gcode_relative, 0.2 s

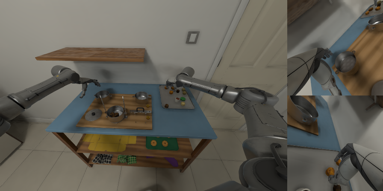R 765 -427 70, 15 -24 -96, 86 50 1, 31, tips 13 18 134, 17 83 135, 7 47 80, -11 43 71. L 820 227 115, 1 0 -100, -82 57 -1, 104, tips 6 32 120, 25 -134 120, 7 -133 121, -11 -135 117. Base. Head -14 38. Camera 140 -21 553, 76 -19 -62, -24 -97 0

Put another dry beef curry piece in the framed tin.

T1 G91 G1 X13.0 Y-47.9 Z-6.9 A-2.3 B-1.2 C-2.9 S31.4
T2 G91 G1 X0.0 Y-0.3 Z0.1
